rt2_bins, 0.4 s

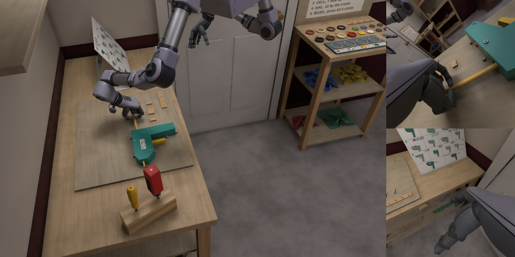R 222 -64 1049, -37 43 -82, 92 6 -39, 96, tips 15 -12 123, 26 105 124, 5 106 125, -16 106 122, -40 102 103. L 225 451 884, 5 -4 -100, 46 89 -1, 0, tips 15 -35 108, 22 -54 109, 5 -45 63, -12 -43 55, -28 -40 51. Base. Camera -706 1142 1846, 47 -57 -68, -79 -61 -4

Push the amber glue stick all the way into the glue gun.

0 128 128 128 128 128 128 0 128 128 128 128 128 128 128 128 128 128 128 128 128 128 128 125 130 128 128 128 128 255 128 128 128 128 128 128 128 128 128 128 128 128 128 128 128 128 128 128
